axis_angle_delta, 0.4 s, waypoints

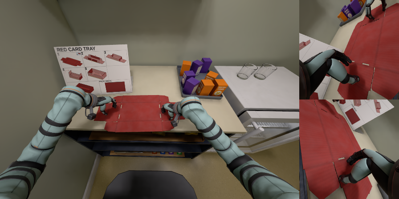R 448 -90 15, 0 0 -100, 83 56 0, 44, tips 13 11 104, 18 67 105, 4 68 105. L 447 217 64, 0 0 -100, -84 54 0, 44, tips 12 -11 105, 18 -67 106, 3 -67 106. Base. Head 1 42. Camera 146 2 505, 65 1 -76, 2 -100 0

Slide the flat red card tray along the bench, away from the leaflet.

right position: 0.0 0.0 -0.1; rotation: -0.37 0.92 -0.10 0.1; gripper: 4.3; thumb: 0.0 0.0 0.0; middle: 0.0 -0.1 0.0
left position: -0.1 0.0 -5.1; rotation: -0.07 0.98 -0.21 0.2; gripper: 4.4; thumb: 0.0 0.0 0.0; index: 0.0 0.0 0.0; middle: 0.0 0.0 0.0
base: 0.0 0.0 0.0
